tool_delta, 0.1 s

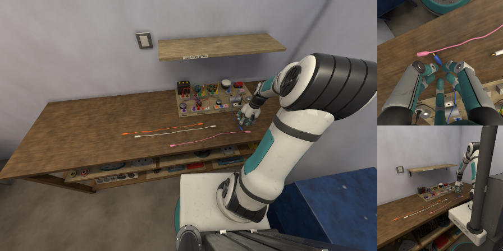R 356 644 491, -2 100 2, -41 -3 91, 23, tips 0 -20 147, 19 -6 147, 12 16 147, -11 16 147, -19 -6 146. Base. Camera 723, 0 81 58, 100 0 0

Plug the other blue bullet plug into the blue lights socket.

R500500507501500500500i501500499m501500500r500500500l500500500 B500500500
